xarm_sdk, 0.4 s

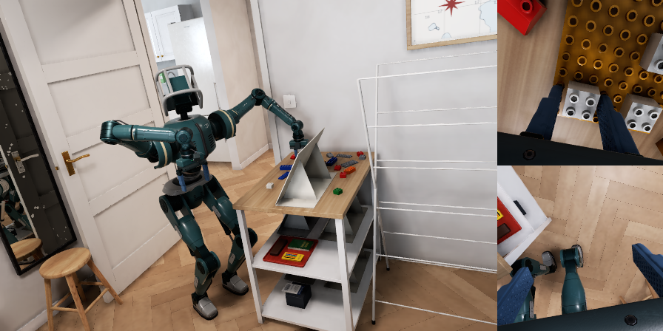R 409 -255 997, 0 0 -100, 0 -100 0, 110. L 258 605 783, 0 -1 -100, 92 40 0, 39. Base. Camera 1654 -1010 1531, -72 61 -33, 68 71 -17
right.set_servo_cartesian([409.3, -254.8, 997.5, -180.0, -0.1, -0.1])
right.set_gripper_position(850)
left.set_servo_cartesian([257.7, 605.2, 782.6, -179.8, 0.2, 113.7])
left.set_gripper_position(304)
base.move(0.0, 0.0, 0.0)

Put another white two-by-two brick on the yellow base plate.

right.set_servo_cartesian([409.3, -254.8, 997.3, -180.0, -0.1, -0.1])
left.set_servo_cartesian([264.0, 603.8, 809.5, -179.9, 0.6, 108.6])
left.set_gripper_position(404)
base.move(0.0, -0.3, 0.0)
